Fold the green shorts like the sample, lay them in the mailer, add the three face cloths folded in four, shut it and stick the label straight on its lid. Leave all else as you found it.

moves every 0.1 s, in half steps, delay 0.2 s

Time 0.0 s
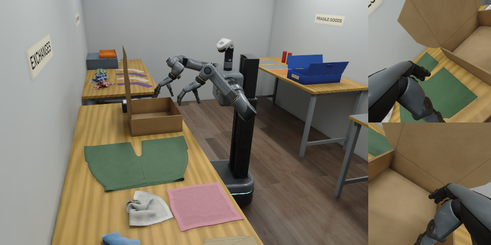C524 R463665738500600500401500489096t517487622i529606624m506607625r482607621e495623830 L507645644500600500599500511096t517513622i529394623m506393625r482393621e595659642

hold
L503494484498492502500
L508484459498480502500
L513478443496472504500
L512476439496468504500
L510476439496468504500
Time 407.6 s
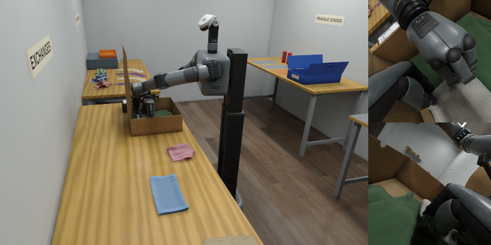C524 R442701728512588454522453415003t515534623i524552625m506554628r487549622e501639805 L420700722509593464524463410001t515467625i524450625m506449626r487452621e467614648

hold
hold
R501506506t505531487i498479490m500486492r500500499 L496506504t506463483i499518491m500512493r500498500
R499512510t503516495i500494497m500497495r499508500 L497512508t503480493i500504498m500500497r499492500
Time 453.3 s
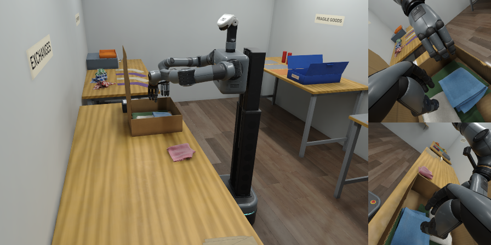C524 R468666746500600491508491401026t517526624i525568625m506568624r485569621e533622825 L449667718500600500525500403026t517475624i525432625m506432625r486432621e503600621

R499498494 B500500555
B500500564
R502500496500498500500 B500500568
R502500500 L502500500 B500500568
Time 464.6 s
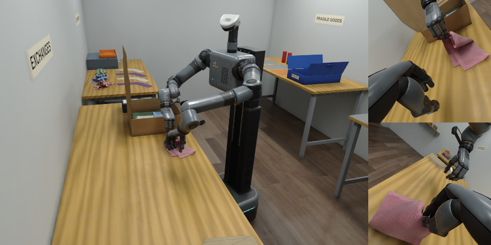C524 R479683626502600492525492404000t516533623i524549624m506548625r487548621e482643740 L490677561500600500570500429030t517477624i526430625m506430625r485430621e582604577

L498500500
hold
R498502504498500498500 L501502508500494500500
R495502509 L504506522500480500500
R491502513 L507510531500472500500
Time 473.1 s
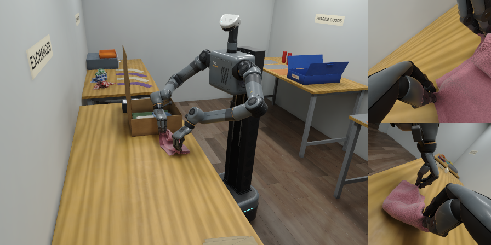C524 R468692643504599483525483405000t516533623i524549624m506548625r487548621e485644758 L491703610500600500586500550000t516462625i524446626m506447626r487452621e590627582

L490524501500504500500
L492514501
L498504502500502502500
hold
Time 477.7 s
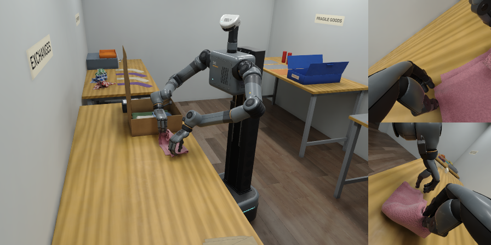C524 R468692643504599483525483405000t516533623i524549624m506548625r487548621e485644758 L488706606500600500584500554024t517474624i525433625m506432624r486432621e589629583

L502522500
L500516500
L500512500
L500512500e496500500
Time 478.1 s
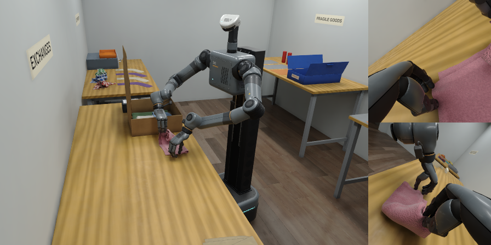C524 R468692643504599483525483405000t516533623i524549624m506548625r487548621e485644758 L488710606500600500584500554025t517474624i525433625m506432624r486432621e588631584

hold
Li500499500
hold
R498502500 L500508502
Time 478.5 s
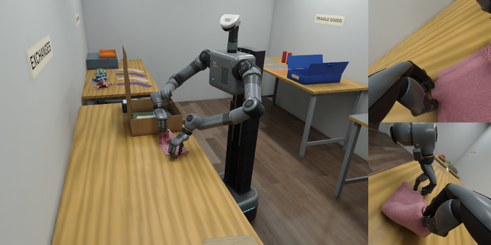C524 R468692643504598483525483405000t516533623i524549624m506548625r487548621e485644758 L488711606500600500584500554025t516474624i525433625m506432624r486432621e588631584

Lt501500500
Lt501496500i500502500m500502500r500503500
Lt501494500i500505500m500504500r500505500
Lm500504500r500505500
Lt501494500i499505500m500504501r500505500
Lt501494500i499505500m500504501r500505500
Lt501493500i499506500m500505500r500505500
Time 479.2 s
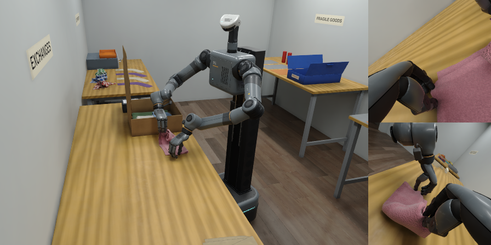C524 R468692644504598483525483405000t516533623i524549624m506548625r487548621e485644758 L488711606500600500584500554017t516471624i525437625m506436624r486437621e588631584

Lt501492499i499506499m500506499r500505500
R500500498 L502508498t501497499i499507499m500506499r500505500
Li500503499m500505500r500505500
Lm500505500r501506500
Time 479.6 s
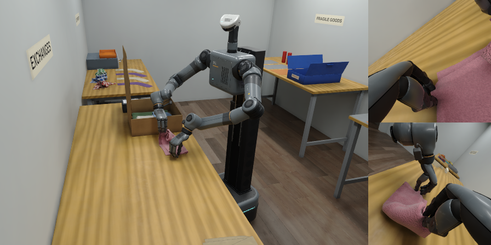C524 R468692644504598483525483405000t516533623i524549624m506548625r487548621e485644758 L488711606500600500584500554009t516468625i525441625m506442624r487443621e588631584

Lm500505500r501506500
Lm500505500r500505500
Lm500505500
Lt501484495i499509497m500502498r500500499
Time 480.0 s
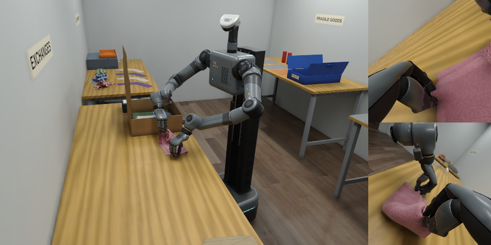C524 R468692644504598483525483405000t516533623i524549624m506548625r487548621e485644758 L488711606500600500584500554007t517468624i525441625m506449625r487450621e588631584

Lt503471489i499516494m500505496
Lt505464483i498521491m500507495
Lt504470485
Lr500501501
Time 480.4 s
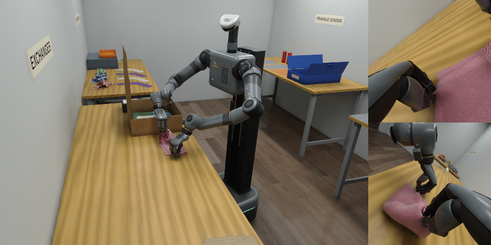C524 R468692643504598483525483405000t516533623i524549624m506548625r487548621e485644758 L488711606500600500584500554000t517461622i524445624m506453623r487452620e588631584

Lt504471485
Lm500506497r500501500
Lt504470485
L502502500
L504486502500502498500i498520491
L504468504500506500500
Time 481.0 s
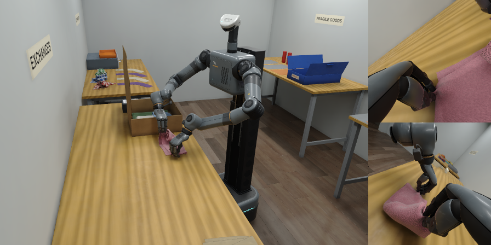C524 R468692643504598483525483405000t516533623i524549624m506548625r487548621e485644758 L488711606500600500584500554000t517459622i524444624m506454623r487452621e588631584

L503458506500506500500m500507497
L503456508500506500500
L501454508500506500500i498521491m500507496
L499456508500508500500
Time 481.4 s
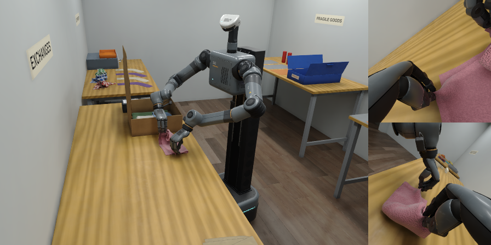C524 R468692643504599483525483405000t516533623i524549624m506548625r487548621e485644758 L489703607500600500586501551000t517458622i524444625m506454623r487452621e590627582

L489464507500510500500t505470485m500507496
L479474510500512498500e483480494
L475476510500512498500i498521490
L475480510500514500500t505470484i498522490m500508496
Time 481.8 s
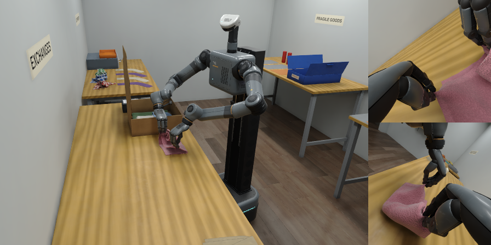C524 R468692643504599483525483405000t516533623i524549624m506548625r487548621e485644758 L487695609500600500590500544000t517458622i524444625m506454623r487452621e589622581

L471496509502514500500
L466512503502514500500
L466520499500514500500t505469484
L466522501500512500500
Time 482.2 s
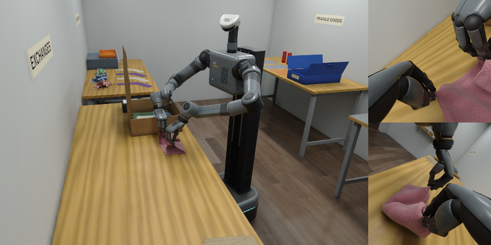C524 R468692643504599483525483405000t516533623i524549624m506548625r487548621e485644758 L480694611500600500594500534000t517459622i524444625m506454623r487452621e584622581

L476526502500508502500
L488532501500506502500
L494536501500506500500i498523490
L494534501
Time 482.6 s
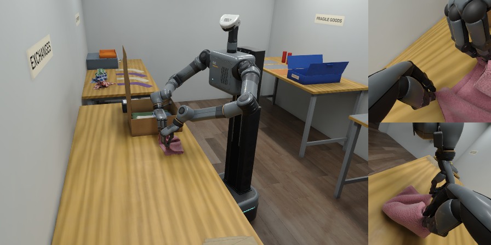C524 R468692643504599483525483405000t516533623i524549624m506548625r487548621e485644758 L475700611500600500596500527000t517458623i524444625m506454623r487452621e579625583

L496522500500502500500
L498506500m500508495
hold
hold
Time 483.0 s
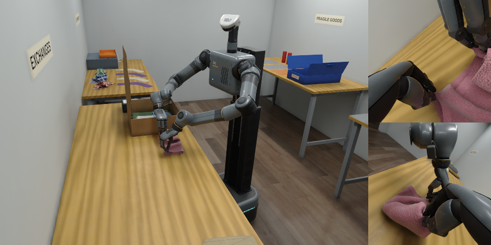C524 R468692643504599483525483405000t516533623i524549624m506548625r487548621e485644758 L474705611500600500597500525000t517459623i524445626m506454623r487452621e578628584

hold
hold
L507502493
L515502487
L516502482e515488493
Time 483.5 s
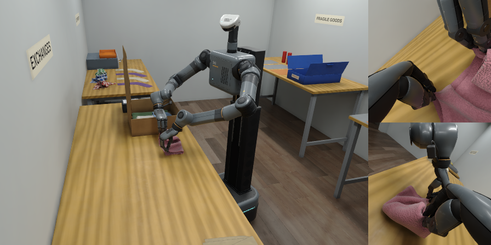C524 R468692643504599483525483405000t516533623i524549624m506548625r487548621e485644758 L474704611500600500597500525000t517459623i524445626m506454623r487452621e579627584

L517504484e515488493
L517510490
L518518496
L510512499
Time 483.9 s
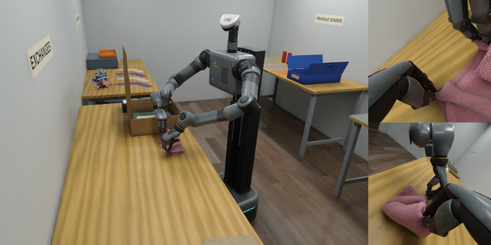C524 R468692643504599483525483405000t516533623i524549624m506548625r487548621e485644758 L478705608500600500597500526000t517459623i524445626m506454623r487452621e582626583

L504504500
hold
L500500502
L500500500
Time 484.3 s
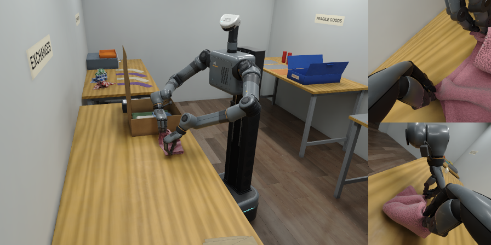C524 R468692643504599483525483405000t516533623i524549624m506548625r487548621e485644758 L479707607500600500597500526000t517459623i524445626m506454623r487452621e583627583

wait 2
L492500501501490494500
L486502501505480486500
L480502504506478483500
L480502504507480485500
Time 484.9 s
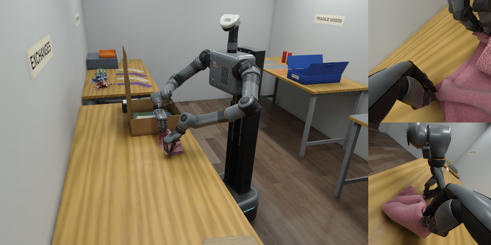C524 R468692643504599483525483405000t516533623i524549624m506548625r487548621e485644758 L478708607505600502594494533000t517459623i524445625m506454623r487452621e580627584

L490504503503488490500
L500510500
L502512500
L500512500
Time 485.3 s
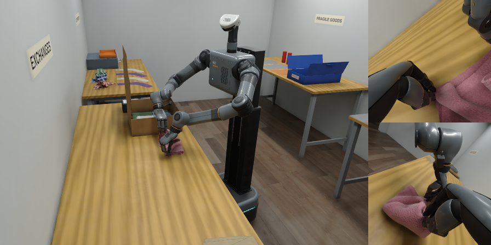C524 R468692643504599483525483405000t516533623i524549624m506548625r487548621e485644758 L476709608513599506590486541000t516459623i524445625m506454623r487452621e574628586

hold
Lt505468483
L502506500
hold
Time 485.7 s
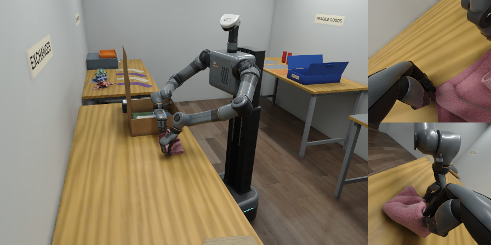C524 R468692644504598483525483405000t516533623i524549624m506548625r487548621e485644758 L476710608512599506590486541000t516459623i524445625m506455623r487452621e574629586

Lt505469485m500508496
L502506502t503480491i499513494m500500499r500494501
L504506504t501502499i500496499m500487501r499484501
L506506503502500498500t500516500i501485500m500478501r498481500
L508504501t501520501i501485499m500484501r499487500
L508504501t501518501i501485500m500487500r499491499
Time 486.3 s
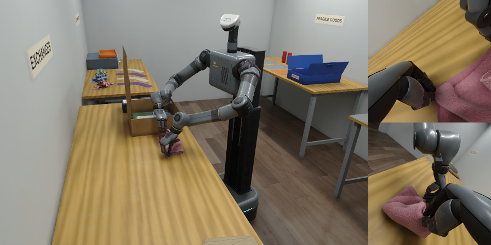C524 R468692643504598483525483405000t516533623i524549624m506548625r487548621e485644758 L476710609513599506590486541004t516462622i525441624m506443624r486439622e574629586

L506504501500500498500t500507501i501487500
L506502501i501489501m500496500r500497500
L506504501502500498500t500499500
L506504501502500496500t500499500
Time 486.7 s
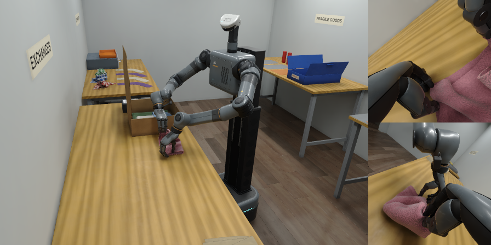C524 R468692643504598483525483405000t516533623i524549624m506548625r487548621e485644758 L478710609513599506590485541032t517478624i526429623m506430624r485430621e575628586

L506504501
L506504501t500498500i501494501r500502500
L508506501t500494499i500500501m500501500r500503500
Lt500491498i500504500m500502499
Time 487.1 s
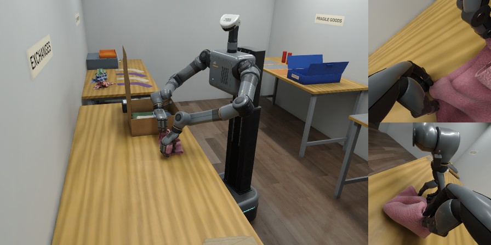C524 R468692643504598483525483405000t516533623i524549624m506548625r487548621e485644758 L479709609515599507590484541033t517477624i526425624m506430624r485430621e575628585

L504506500t501491498i500506499
Lt500495499i500504500m500502500r500501500
Lt500508501m500498501r500497500
Li500500501
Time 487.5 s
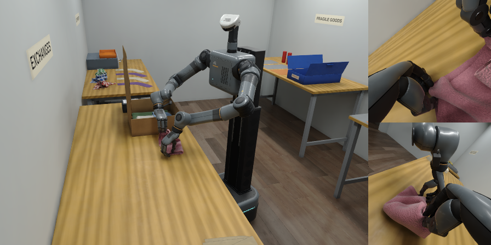C524 R468692643504599483525483405000t516533623i524549624m506548625r487548621e485644758 L479710609515599507590484541020t518467622i526430624m506432624r486432621e576628585

Li500500501
hold
L502506502502498498500
L502506502502486498500
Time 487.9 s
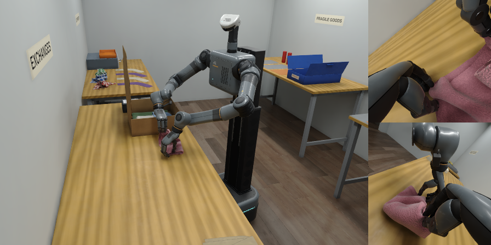C524 R468692643504598483525483405000t516533623i524549624m506548625r487548621e485644758 L479709609515599507590484541030t517476623i526430625m506430625r485429621e576628585

L502506504500474498500e491508507
L503506506500468498500
L503506506498470500500
L504508504493482507500
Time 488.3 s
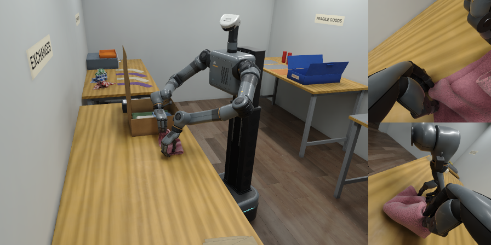C524 R468692643504598483525483405000t516533623i524549624m506548625r487548621e485644758 L479709610514599510582483555030t517477623i526430625m506430625r485429621e574629586

L506510503487494513500i500499501
L506510503486498517500i500498501
L506510503486500517500i500497501
L504510502491500511500
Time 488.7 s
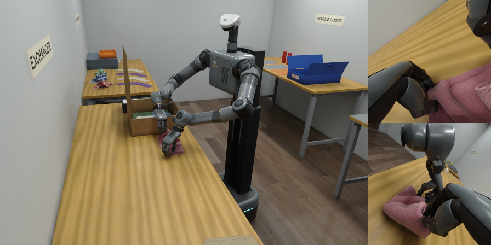C524 R468692644504598483525483405000t516533623i524549624m506548625r487548621e485644758 L479710611503600503578495563030t517477623i525431625m506430625r485429621e576633588

Lt500501501
Li500497500
Lt500501501
Li500497500
Lt500503501i500495500m500498500r500498500
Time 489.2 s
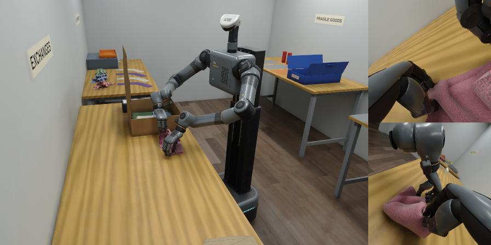C524 R468692643504598483525483405000t516533623i524549624m506548625r487548621e485644758 L479710611498600499578502563030t517477624i526429625m506430625r485429621e578635588

L504508498500508500500t500510500i501489499m500492500r499492500
L508508497500514498500t500518500i502482499m500487500r499488500
L510508497500516498500t500521499i502482499m500488500r499489500
R500500500 L510508499500516500500t499519499i501493500
L512508497500518500500t500513499i500502501r500497500e511486489
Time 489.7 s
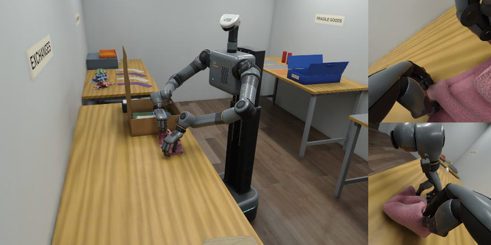C524 R468692643504598483525483405000t516533623i524549624m506548625r487548621e485644758 L479710611499600499582501557052t517485624i527415624m506419625r484420621e579633587

L512508497500518500500i499505501
L510506497500516500500t499504499
L508506497500518498500t499501500i500502500
R500500498 L508506495500518500500t498498500
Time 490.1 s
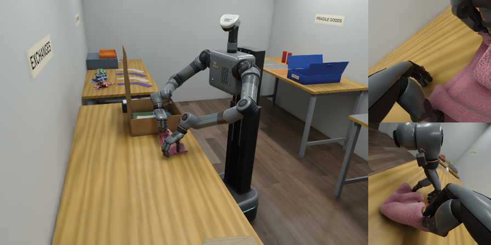C524 R468692644504598483525483405000t516533623i524549624m506548625r487548621e485644758 L481710610499600500589501546069t518499623i527414625m506415625r484415621e581630585

L508504495500518500500t498496501
L510504497500518500500t498495500
L508504495500516500500t498495500
Lt498495500
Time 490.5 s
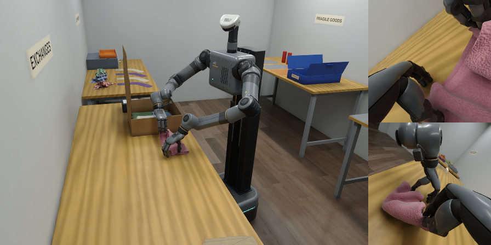C524 R468692643504598483525483405000t516533623i524549624m506548625r487548621e485644758 L482710610500600500594500534067t517498623i527415625m506415625r484415621e583627583

Lt499495500
L502504498t499495501
Lt499495501
Lt500495501
L502502498500502502500t500495500i500502500m500503500r500503500
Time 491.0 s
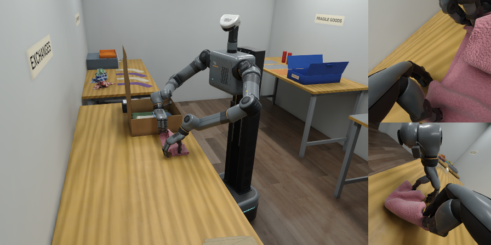C524 R468692643504598483525483405000t516533623i524549624m506548625r487548621e485644758 L483710610500600500596500530062t516493624i527415625m506415625r484415621e584626583

R498500500 L505482491500504500500t501491500i499508500m500508500r500505500
L509460485500504500500t501489500i499510500m500505500
L509446485500504502500t500496500i500505500m500505500r500505500
L509446487500504502500t500497500i500503500m500504500r500505500e515454485
L505466491500504500500i500502500m500501500r501508500e509466489
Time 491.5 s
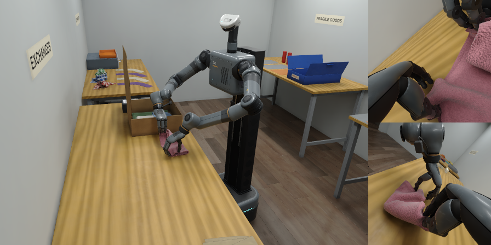C524 R468692643504599483525483405000t516533623i524549624m506548625r487548621e484644758 L484705607500600500596500527045t517484624i526423625m506421625r484420621e587621580

Lt501491499i499507499m500502500r501507500
Lt500499500i500501500m500501500r500500499
R500500500 Lr500497500
Li500497500
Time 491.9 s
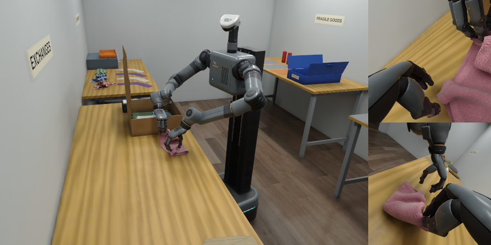C524 R468692643504598483525483405000t516533623i524549624m506548625r487548621e484644758 L485699606500600500597500525037t517479623i526428624m506424625r485428621e588617579

Lt500501500r500499500
R502500500 L502500500
hold
hold
